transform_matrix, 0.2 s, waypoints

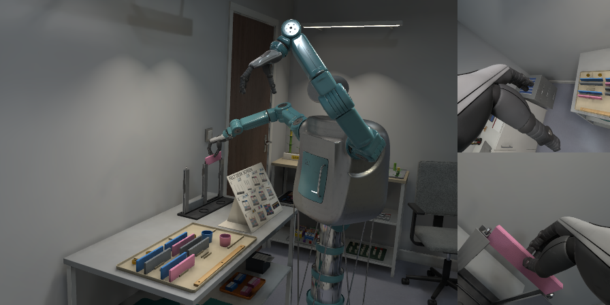R 320 -744 294, 8 -16 -98, 71 -68 17, 4, tips 17 39 123, 21 59 124, 4 57 123. L 478 184 705, 0 0 -100, -100 0 0, 96, tips 15 12 123, 21 -106 124, 4 -106 125. Base. Camera 1064 1463 750, -35 -92 -18, -94 35 4
right matrix: 0.700 0.710 0.077 0.320 0.711 -0.685 -0.159 -0.744 -0.060 0.166 -0.984 0.294; gripper: 0.004; thumb: 0.017 0.039 0.123; index: 0.021 0.059 0.124; middle: 0.004 0.057 0.123
left matrix: 0.001 -1.000 -0.003 0.478 -1.000 -0.001 0.001 0.184 -0.001 0.003 -1.000 0.705; gripper: 0.096; thumb: 0.015 0.012 0.123; index: 0.021 -0.106 0.124; middle: 0.004 -0.106 0.125
base: 0.000 0.000 0.000

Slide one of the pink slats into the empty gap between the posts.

right matrix: 0.701 0.707 0.091 0.322 0.712 -0.686 -0.149 -0.743 -0.043 0.170 -0.985 0.291; gripper: 0.000; thumb: 0.017 0.054 0.117; index: 0.021 0.051 0.121; middle: 0.004 0.051 0.120
left matrix: 0.001 -1.000 -0.003 0.478 -1.000 -0.001 0.000 0.184 0.000 0.003 -1.000 0.705
